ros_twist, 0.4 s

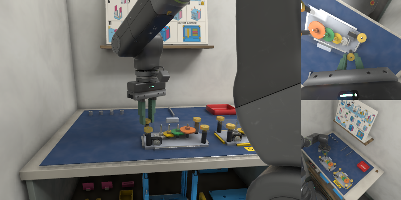R 361 294 870, 0 0 -100, -78 63 0, 22. Base. Camera -165 143 1074, 94 25 -25, 26 -97 0

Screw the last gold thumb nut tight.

twist: {linear: {x: -0.001, y: 0.000, z: 0.000}, angular: {x: 0.00, y: 0.00, z: -2.23}}
gripper: {position: 0.015}
cmd_vel: {linear: {x: 0.000, y: 0.000}, angular: {z: 0.000}}
